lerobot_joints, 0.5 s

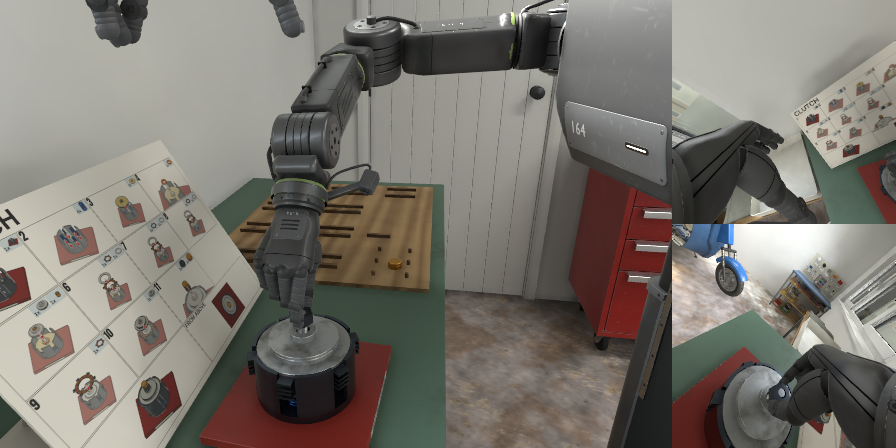R joints 90 16 -108 89 93 -34 -4, 502 86 120, 0 2 -100, 26 96 2, 10, tips 12 24 104, 12 56 105, 5 37 53, -9 35 47, -18 35 42. L joints 145 48 -124 102 98 -67 49, 538 224 420, 0 0 -100, -100 0 0, 81, tips 13 10 103, 18 -89 104, 3 -90 105, -11 -90 102, -24 -88 86. Torso joints 793. Base. Camera 477 526 410, -4 -92 -38, -100 5 -3
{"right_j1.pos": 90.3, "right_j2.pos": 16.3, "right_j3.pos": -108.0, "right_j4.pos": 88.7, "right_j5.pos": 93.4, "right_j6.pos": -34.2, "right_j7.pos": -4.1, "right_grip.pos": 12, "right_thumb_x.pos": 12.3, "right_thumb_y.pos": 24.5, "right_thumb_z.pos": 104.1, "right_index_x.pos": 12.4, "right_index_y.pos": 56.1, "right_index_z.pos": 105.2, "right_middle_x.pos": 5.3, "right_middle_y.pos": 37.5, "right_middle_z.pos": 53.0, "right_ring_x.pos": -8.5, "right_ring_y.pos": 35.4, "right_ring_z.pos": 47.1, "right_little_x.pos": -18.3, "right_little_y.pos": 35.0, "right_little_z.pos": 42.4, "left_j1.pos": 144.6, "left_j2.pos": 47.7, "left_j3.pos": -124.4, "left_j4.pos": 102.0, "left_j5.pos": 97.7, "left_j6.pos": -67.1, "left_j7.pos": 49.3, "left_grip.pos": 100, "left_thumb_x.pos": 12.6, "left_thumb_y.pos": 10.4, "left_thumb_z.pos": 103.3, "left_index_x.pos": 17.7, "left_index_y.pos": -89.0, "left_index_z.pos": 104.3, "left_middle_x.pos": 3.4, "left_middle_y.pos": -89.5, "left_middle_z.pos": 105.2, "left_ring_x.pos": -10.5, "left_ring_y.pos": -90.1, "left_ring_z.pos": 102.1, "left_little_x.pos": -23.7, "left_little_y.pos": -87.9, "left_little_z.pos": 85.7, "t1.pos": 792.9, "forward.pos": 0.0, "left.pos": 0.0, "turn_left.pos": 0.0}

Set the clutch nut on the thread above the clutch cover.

{"right_j1.pos": 89.7, "right_j2.pos": 16.1, "right_j3.pos": -108.3, "right_j4.pos": 88.5, "right_j5.pos": 92.7, "right_j6.pos": -33.7, "right_j7.pos": -4.0, "right_grip.pos": 18, "right_thumb_x.pos": 12.2, "right_thumb_y.pos": 21.1, "right_thumb_z.pos": 104.2, "right_index_x.pos": 12.3, "right_index_y.pos": 59.4, "right_index_z.pos": 105.0, "right_middle_x.pos": 5.3, "right_middle_y.pos": 37.0, "right_middle_z.pos": 53.3, "right_ring_x.pos": -8.6, "right_ring_y.pos": 35.6, "right_ring_z.pos": 47.0, "right_little_x.pos": -18.0, "right_little_y.pos": 35.1, "right_little_z.pos": 42.3, "left_j1.pos": 144.6, "left_j2.pos": 47.7, "left_j3.pos": -124.4, "left_j4.pos": 102.0, "left_j5.pos": 97.7, "left_j6.pos": -67.1, "left_j7.pos": 49.3, "left_grip.pos": 100, "left_thumb_x.pos": 12.6, "left_thumb_y.pos": 10.4, "left_thumb_z.pos": 103.3, "left_index_x.pos": 17.7, "left_index_y.pos": -89.0, "left_index_z.pos": 104.3, "left_middle_x.pos": 3.4, "left_middle_y.pos": -89.5, "left_middle_z.pos": 105.2, "left_ring_x.pos": -10.5, "left_ring_y.pos": -90.1, "left_ring_z.pos": 102.1, "left_little_x.pos": -23.7, "left_little_y.pos": -87.9, "left_little_z.pos": 85.7, "t1.pos": 792.9, "forward.pos": 0.0, "left.pos": -0.1, "turn_left.pos": 0.0}
